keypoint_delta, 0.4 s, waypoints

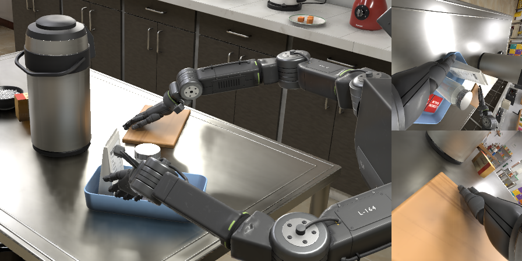R -88 798 1661, -2 100 0, -97 -2 23, 24, tips 47 87 62, 24 119 81, 3 129 85, -15 121 82, -34 103 71. L -102 628 1189, 3 -12 99, 49 -86 -12, 25, tips 47 -87 62, 22 -120 81, 3 -129 86, -15 -122 82, -34 -104 71. Camera 786, 2 42 91, 100 -5 0

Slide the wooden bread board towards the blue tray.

R535502447499500503507501494i499500503m501498502r501497503l500500501 L500500500t500500500i501500500m500500500r499501500l500499499
